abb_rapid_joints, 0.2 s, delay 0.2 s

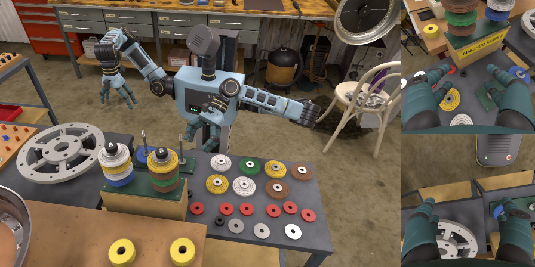R joints 13 137 15 108 -36 99 114, 329 -315 985, 0 0 -100, 0 100 0, 112, tips 19 -66 131, 19 66 131, -19 66 131, -19 -66 131. L joints 117 49 -77 123 -98 77 -34, 472 78 985, 71 -31 -64, -39 -92 0, 61, tips 19 39 131, 19 -38 131, -19 -39 131, -19 38 131. Torso joints 440. Base. Camera 1088 274 1610, -71 -21 -67, -29 96 1
T_ROB_R: MoveAbsJ [13.4,136.6,15.4,107.9,-36.0,99.4,113.6], vmax, fine, tool0;
T_ROB_R: g_MoveTo 111.7;
T_ROB_R: Set_thumb [18.6,-65.9,131.2];
T_ROB_R: Set_index [18.6,65.7,131.2];
T_ROB_R: Set_middle [-18.6,65.7,131.2];
T_ROB_R: Set_ring [-18.6,-65.7,131.2];
T_ROB_L: MoveAbsJ [117.0,49.3,-77.3,123.0,-97.6,77.4,-33.9], vmax, fine, tool0;
T_ROB_L: g_MoveTo 61.3;
T_ROB_L: Set_thumb [18.6,39.1,130.8];
T_ROB_L: Set_index [18.6,-38.4,131.1];
T_ROB_L: Set_middle [-18.6,-38.5,131.1];
T_ROB_L: Set_ring [-18.6,38.4,131.2];
Set_torso [439.8];
Set_base [0.0,0.0,0.0];

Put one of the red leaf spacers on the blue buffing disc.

T_ROB_R: MoveAbsJ [13.3,136.7,15.5,107.9,-36.1,99.4,113.6], vmax, fine, tool0;
T_ROB_L: MoveAbsJ [107.2,72.2,-76.8,126.3,-93.2,66.9,-57.3], vmax, fine, tool0;
T_ROB_L: g_MoveTo 62.2;
T_ROB_L: Set_thumb [18.6,39.3,130.9];
T_ROB_L: Set_index [18.6,-39.3,131.2];
T_ROB_L: Set_ring [-18.6,38.8,131.2];
Set_base [0.0,-0.1,0.0];
